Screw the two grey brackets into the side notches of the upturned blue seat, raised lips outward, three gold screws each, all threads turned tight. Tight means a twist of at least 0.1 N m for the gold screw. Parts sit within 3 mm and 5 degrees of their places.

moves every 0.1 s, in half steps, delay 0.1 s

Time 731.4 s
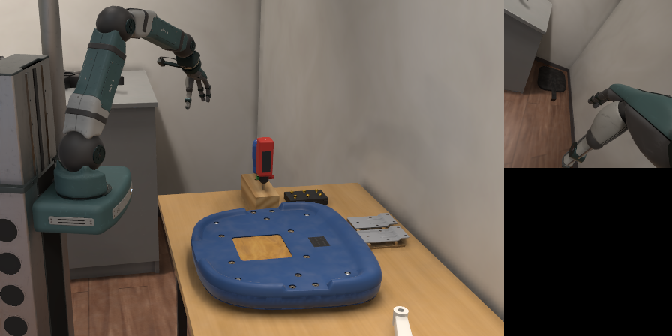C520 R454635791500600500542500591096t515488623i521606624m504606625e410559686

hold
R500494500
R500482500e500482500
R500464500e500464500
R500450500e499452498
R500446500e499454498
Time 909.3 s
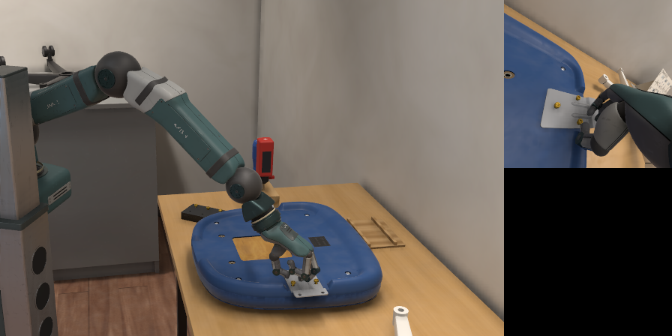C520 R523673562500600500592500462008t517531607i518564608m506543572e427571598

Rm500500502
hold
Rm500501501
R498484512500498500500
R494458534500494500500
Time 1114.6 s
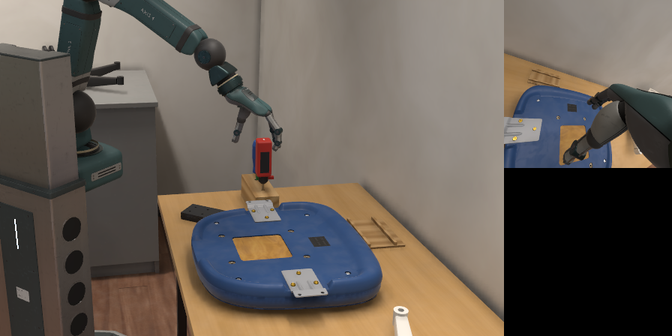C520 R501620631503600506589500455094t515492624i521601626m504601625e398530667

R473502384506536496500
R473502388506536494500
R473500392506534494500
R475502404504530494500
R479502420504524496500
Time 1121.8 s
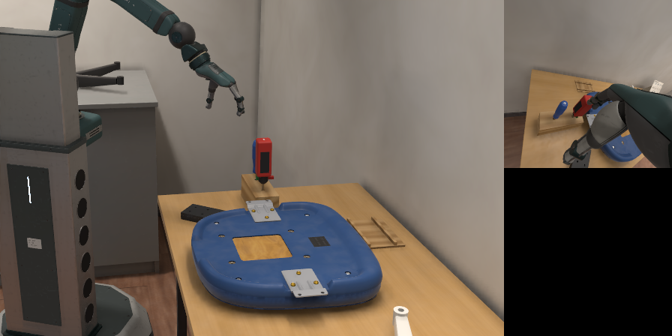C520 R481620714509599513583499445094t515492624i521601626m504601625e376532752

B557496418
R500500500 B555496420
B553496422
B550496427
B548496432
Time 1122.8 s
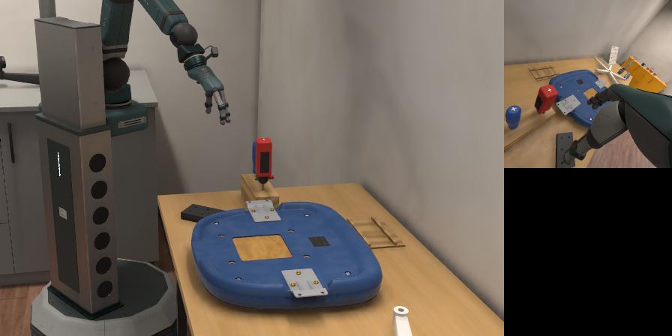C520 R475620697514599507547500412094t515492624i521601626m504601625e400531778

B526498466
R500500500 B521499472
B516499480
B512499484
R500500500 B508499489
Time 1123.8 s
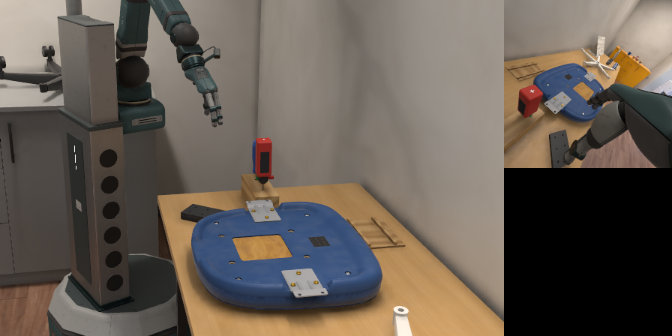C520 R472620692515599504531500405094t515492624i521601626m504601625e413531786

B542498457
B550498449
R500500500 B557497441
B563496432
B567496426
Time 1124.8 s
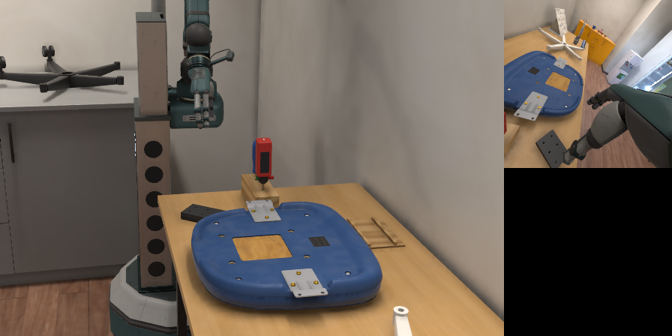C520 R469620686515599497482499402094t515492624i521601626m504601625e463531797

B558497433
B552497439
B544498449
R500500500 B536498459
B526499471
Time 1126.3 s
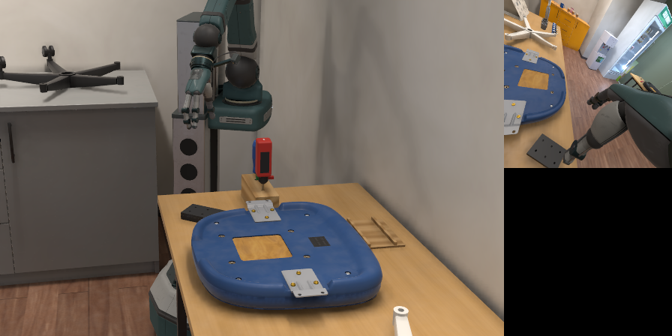C520 R466620683514599493457500410094t515492624i521601626m504601625e487531793

R502544501
R504584502
R504608502
R504610502
R503610503499498502500
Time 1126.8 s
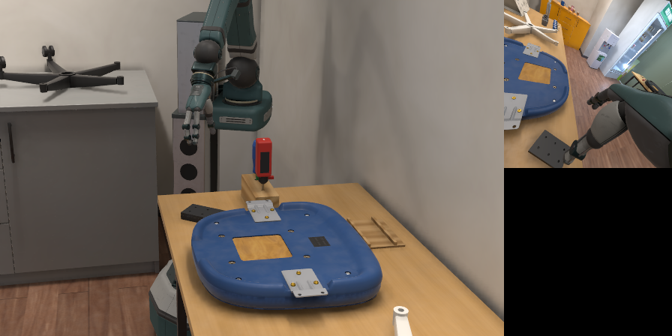C520 R467637684514599493457500410094t515492624i521601626m504601625e485535783

R503610503
R504604502
R504596502
R502578501
R501556503
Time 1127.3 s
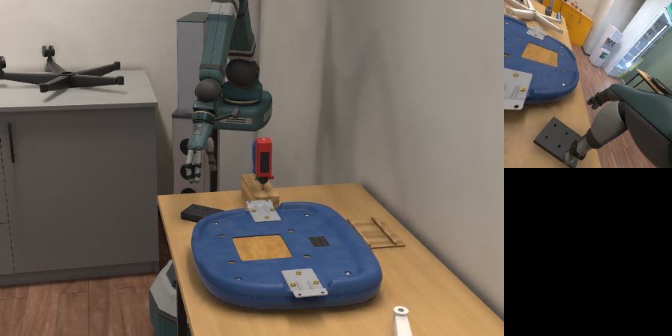C520 R468663684514599493458499409094t515492624i521601626m504601625e481544767

R501530503
hold
hold
hold
hold
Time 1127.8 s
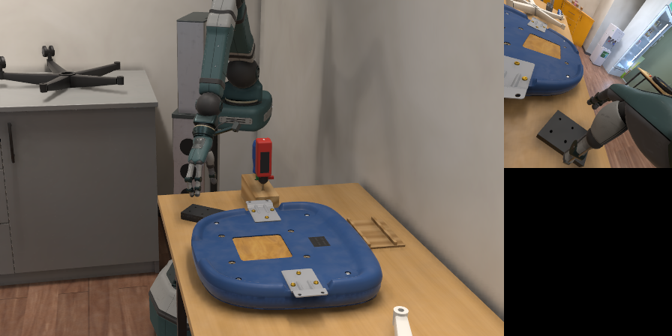C520 R468669684514599493458499409094t515492624i521601626m504601625e481545765

R501536498
R501570498
R501578498500500500500
R500558500
R501538503
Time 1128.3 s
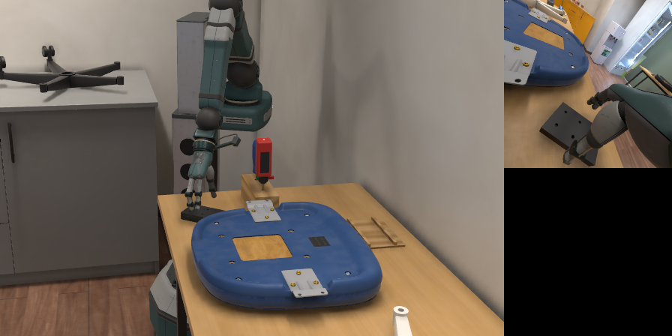C520 R468682684514599493458499409094t515492624i521601626m504601625e479553756

R499530502
R500526500
R500524500
R500516500
hold
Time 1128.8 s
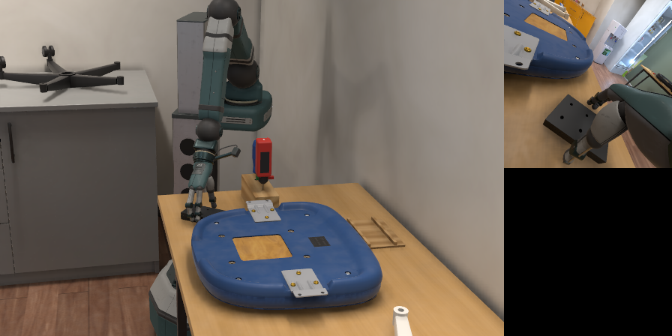C520 R468689684514599493458499409094t515492624i521601626m504601625e478558752

hold
Rt500506500i500496500m500494500
Rt500512500i500490500m500488500
Rt500511500i500490500m500488500
Rt500510499i500491499m500488500
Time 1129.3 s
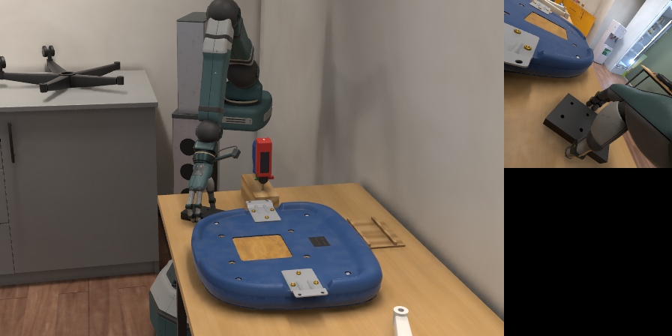C520 R468689684514599493458499409074t515502625i521592626m504591625e478558752

Rt500505500i500491500m500495500
Rt500501500i500497500m500499500
Rt500505500i500499500m500499500
Rt500517500i500493500m500495500
Rt501527498i500486499m500492499
Rt501529497i499483499m500490499
R500498500m500489498
R500492500t502527496
R500484500
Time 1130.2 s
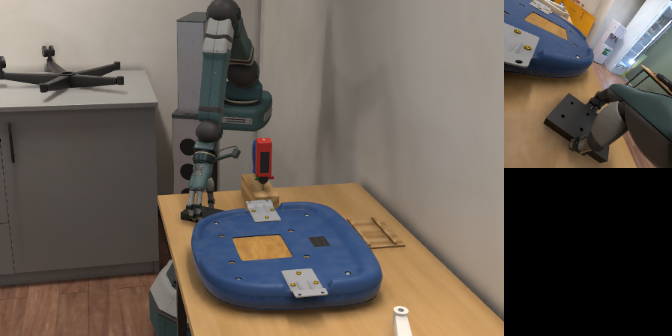C520 R468689684514599493458499409064t515508625i521587626m504587625e478557752

R500470500
R500460500
R500452500
R500454500
R500470500
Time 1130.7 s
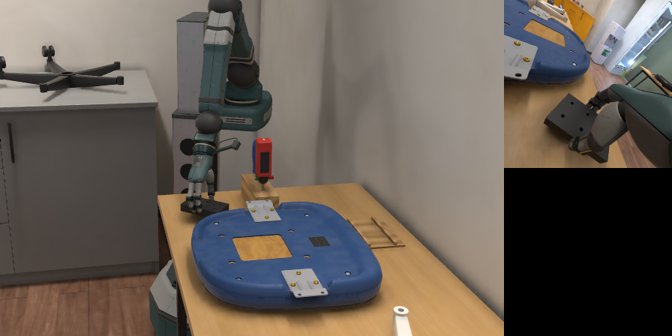C520 R468680684514599493458499409064t516508624i520587625m504587625e479551758

hold
hold
hold
hold
R502460501
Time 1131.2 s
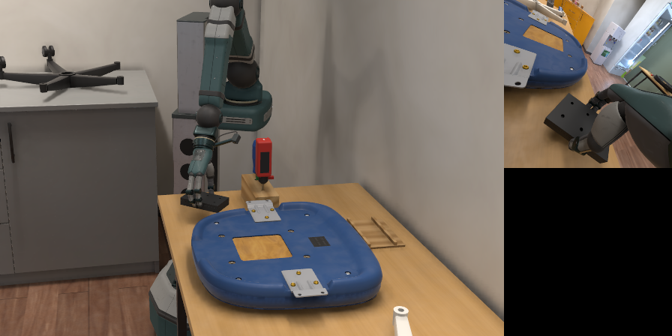C520 R468678684514599493458499409064t516508624i520587625m504587625e479550759

R502422501
R499398502
R499402502
R501402498
R502404501
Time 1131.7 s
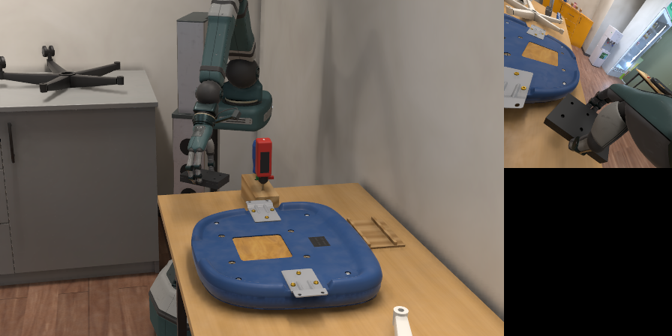C520 R468655684514599493458499409064t516508624i520587625m504587625e483539774

R502402501t500527497i500483499
R506404502
R518408508500496500500
R532414516500494500500
R553430524500490500500
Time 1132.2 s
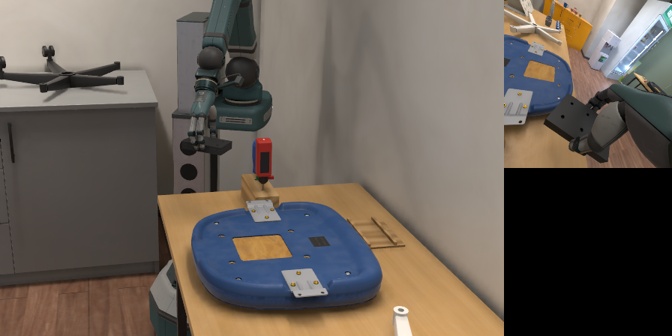C520 R471631686514599493460499408064t514507625i521586626m504587625e487532790

R569450531500486500500
R582472537500482500500
R588488539500482500500
R589496540501480498500
R591498541501480498500
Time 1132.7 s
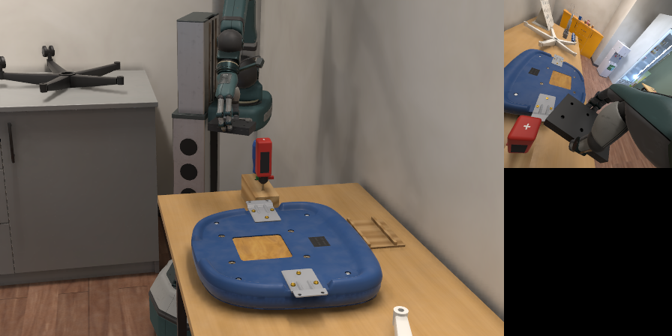C520 R491624696515599495474498403064t514507625i521586626m504587625e492529804

R591500541500478500500
R591500541500478500500
R594500540501476498500t502528496
R594500540501476498500
R593500542501476498500
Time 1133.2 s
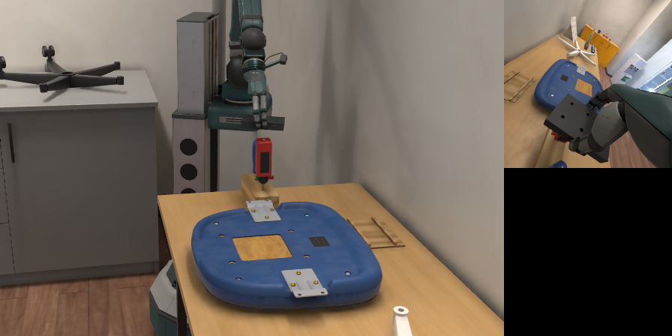C520 R511624705515599497492498400064t514507625i521586626m504587625e493529811

R593500542501476498500
R593504542501474498500
R591510541500474500500
R586528539501476498500
R577548535501480498500
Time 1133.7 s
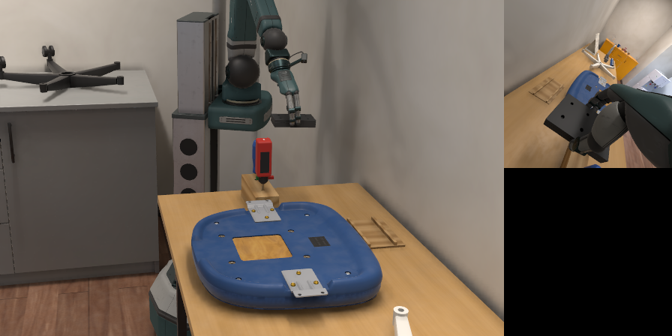C520 R534627716515599501515498401064t514508624i521586626m504587625e493528814

R561570526501484498500
R541584517501490498500
R522592509t503527497
R509596504500498500500
R504596502
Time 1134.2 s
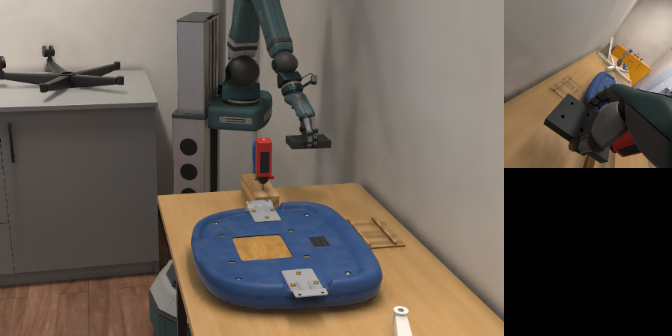C520 R543648720516599502523499403064t515507625i521586626m504587625e500530798

R502596501
R501594503
R499594502
R499592502
R500586500
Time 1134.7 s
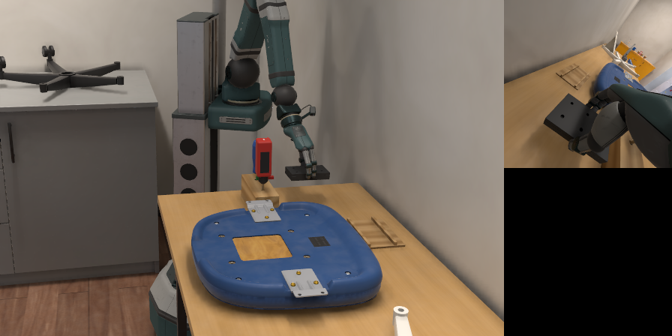C520 R543673720515599502524499403064t516507625i521586626m504587625e511540776

R500566500
R500546500
R498530499
R500520500
R500514500
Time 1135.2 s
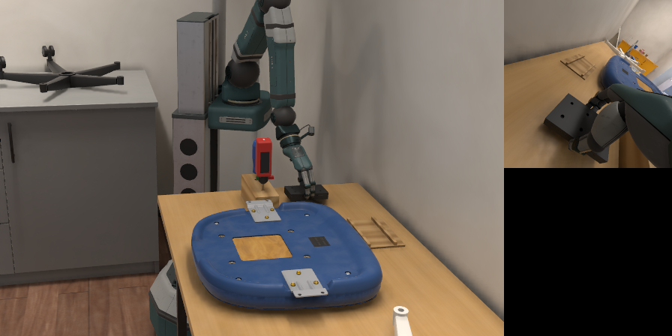C520 R543685720516599502524499403064t516507625i521586626m504587625e516548765

R499514502
R500514500
R500514500
R500508500
hold
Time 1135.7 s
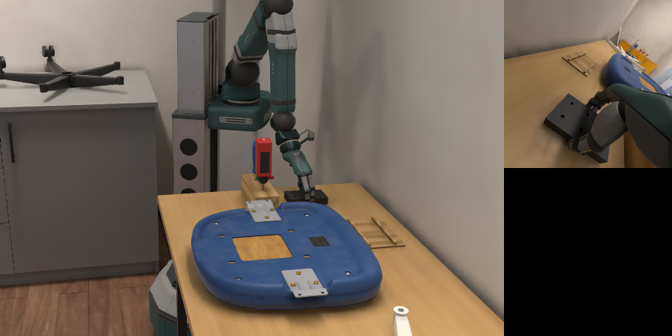C520 R543689720516599502524499403064t516507625i521586626m504587625e517551762

hold
R500500500
R500502500t501528496m500490499
hold
Rt500521498i500487499m500492499
Rt500507500i500496500m500497500
Rt500499500i500501500m500501500
Rt500497500i500503500m500503500
Rt500495500i500505500m500505500
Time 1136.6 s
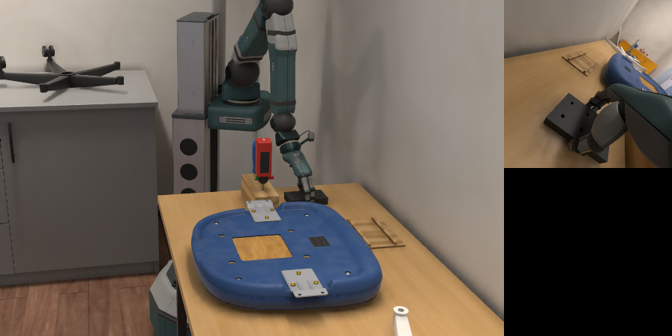C520 R543689720516599502524499403067t516506625i521588625m504588625e517551762

Rt500490500i500510500m500510500
Rt500492500i500507500m500507500
Rt500496500i500503500
R500498500
R500480500
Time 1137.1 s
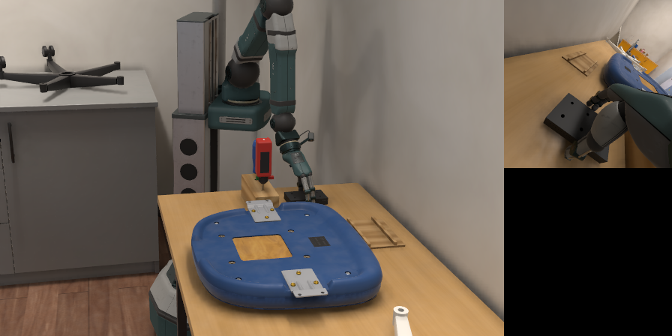C520 R543689720516599502524499403086t515496625i521597626m504597625e517551762

R500458500m500499500
R500440500
R500430500
R500416500
R500404500
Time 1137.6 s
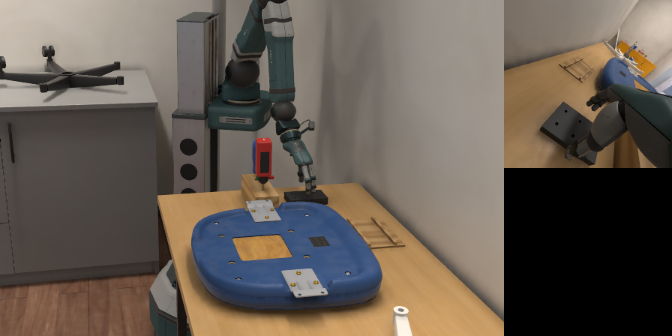C520 R543676720516599502524498403085t515497625i521596626m504596625e511540775

R499402502
R501410503
R502426501
R503446499
R501470498
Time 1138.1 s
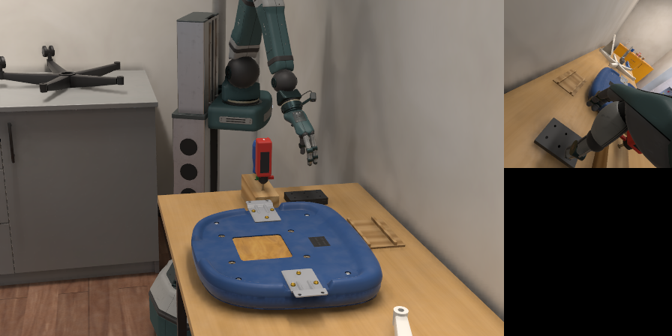C520 R543654720516599502524498403085t515497625i521596626m504596625e502531794

hold
hold
hold
hold
hold
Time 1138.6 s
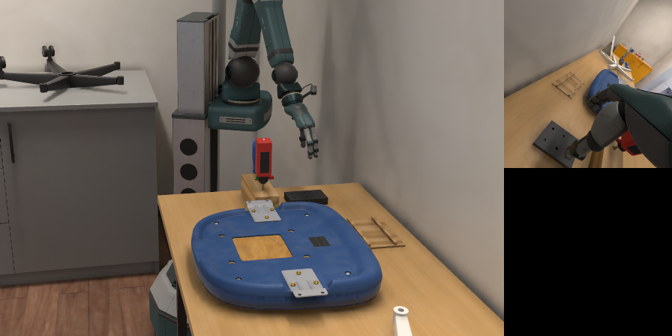C520 R543651720515599502524499403085t515497625i521596626m504596625e501531796

hold
hold
hold
hold
hold
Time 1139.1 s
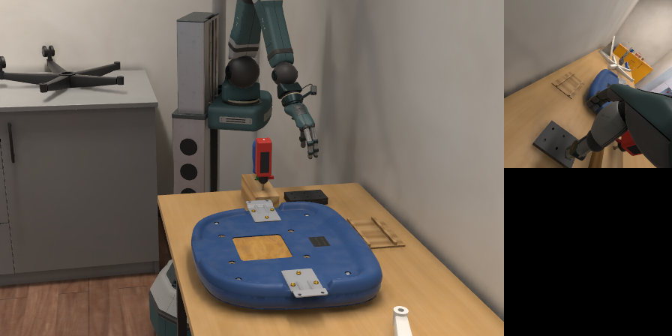C520 R543651720516599502524499403085t515497625i521596626m504596625e502531796

done
